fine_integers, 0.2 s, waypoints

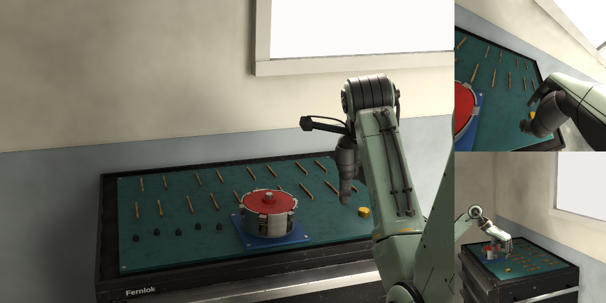R 518 -160 70, 1 0 -100, 78 -63 1, 19, tips 20 27 148, 21 79 149, 8 52 88, -13 48 79. Base. Camera -142 362 476, 87 -34 -37, -37 -93 0
51803,-15991,7004,28294,13476,154,1938,1980,2729,14848,2073,7942,14935,812,5213,8844,-1331,4817,7908,0,0,0

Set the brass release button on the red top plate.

51407,-18667,6496,28262,13430,133,1484,1980,3429,14748,2073,7542,14835,812,5313,8844,-1331,4817,7808,-3,0,-2
